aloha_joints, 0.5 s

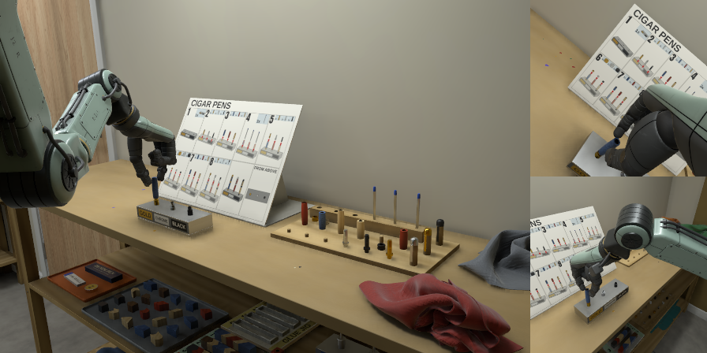R joints -64 14 99 -23 -80 35, 396 494 110, 4 3 -100, 89 45 5, 9, tips 20 36 148, 21 76 150, 8 53 85, -13 49 76. Torso joints 766. Camera 134 -702 414, 41 88 -26, 90 -43 -4
[-1.110, 0.240, 1.729, -0.397, -1.389, 0.605, 0.08, 0.020, 0.036, 0.148, 0.021, 0.076, 0.150, 0.008, 0.053, 0.085, -0.013, 0.049, 0.076, 0.766]

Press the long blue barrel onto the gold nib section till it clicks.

[-1.111, 0.261, 1.777, -0.394, -1.453, 0.577, 0.08, 0.019, 0.036, 0.148, 0.021, 0.076, 0.150, 0.008, 0.053, 0.090, -0.013, 0.048, 0.080, 0.766]
